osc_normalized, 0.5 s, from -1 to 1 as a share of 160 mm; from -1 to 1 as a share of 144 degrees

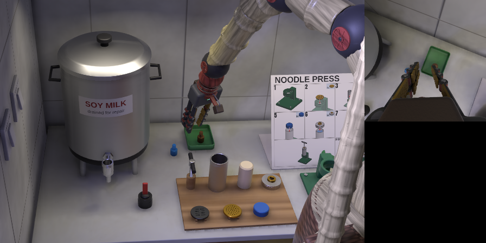R 775 137 103, 32 6 -94, 18 -98 0, 36. Camera -655 766 1199, 76 -31 -57, -35 -93 4

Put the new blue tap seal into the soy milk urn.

[-0.117, 0.401, -0.068, 0.000, 0.000, 0.038, 0.46]
